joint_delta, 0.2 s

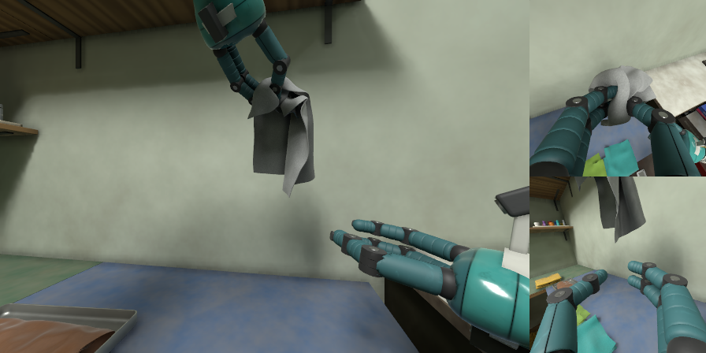R joints 13 37 -24 130 33 -17 102, 441 -61 1043, 70 71 11, 72 -69 -10, 28, tips 0 -23 145, 12 22 147, -12 22 147. L joints 134 68 -97 119 -104 50 -21, 501 53 1251, 75 -34 -57, -42 -91 -1, 0, tips 0 9 146, 12 -4 146, -12 -4 147. Torso joints 487. Base. Head 9 0. Camera 197 13 1118, 99 15 0, 15 -99 0

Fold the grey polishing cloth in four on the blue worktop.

R498372525511427415497501t500500500i500499500m500500500 L500500500500500500500500t500479489i500513493m500517491 B500500500 E500501
